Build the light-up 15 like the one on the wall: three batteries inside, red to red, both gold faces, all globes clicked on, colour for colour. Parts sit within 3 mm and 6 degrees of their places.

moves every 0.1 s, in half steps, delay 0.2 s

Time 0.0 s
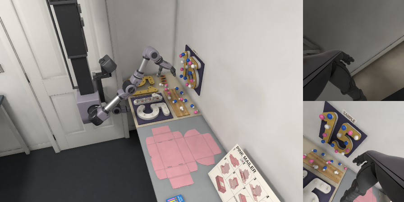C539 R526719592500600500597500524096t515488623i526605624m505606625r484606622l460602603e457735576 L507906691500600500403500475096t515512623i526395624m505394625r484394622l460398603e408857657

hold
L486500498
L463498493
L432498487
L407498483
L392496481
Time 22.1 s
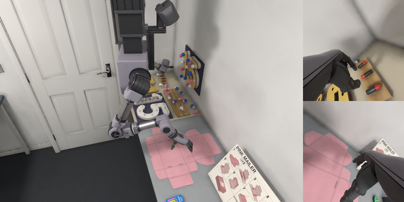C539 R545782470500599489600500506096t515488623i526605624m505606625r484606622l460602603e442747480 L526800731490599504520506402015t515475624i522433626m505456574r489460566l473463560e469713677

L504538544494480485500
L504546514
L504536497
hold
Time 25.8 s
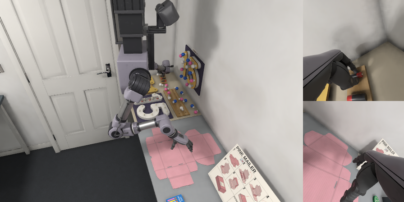C539 R545782470500599489600500506096t515488623i526605624m505606625r484606622l460602603e442747480 L529816744500600500538500407002t514468624i521444625m505456568r489460561l473463555e490732664

L500502498
Lm500499498r500499499l500499499
hold
L500498498
L497478494r500499499l500499499
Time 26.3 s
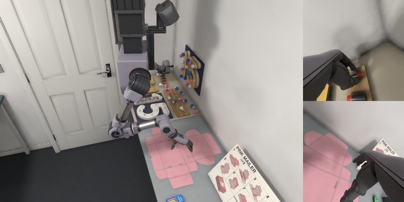C539 R545782470500599489600500506096t515488623i526605624m505606625r484606622l460602603e442747480 L529816744500600500538500407002t514468624i521444626m505456565r488459558l473462553e490732664

L496454488
L495436462498504502500
L496434432497508505500
L495448404493510509500
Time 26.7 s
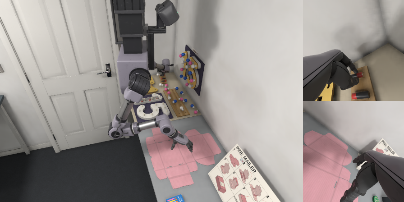C539 R545782470500599489600500506096t515488623i526605624m505606625r484606622l460602603e442747480 L529808741499600500537500407002t514467624i521444626m505455565r488458557l473461552e479726670

L493464390493510509500
L490476384491508509500
L484482385493508507500
L480488386493508507500
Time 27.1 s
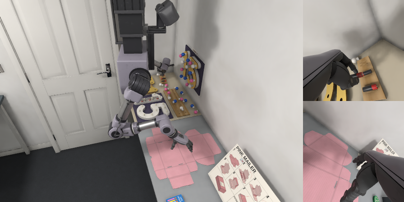C539 R545782470500599489600500506096t515488623i526605624m505606625r484606622l460602603e442747480 L526800720494600497531499405002t514467624i521444626m505455565r488458557l472461552e467711677

L478490386493506505500
L474494389494504503500
L472494387494504503500
L466498388
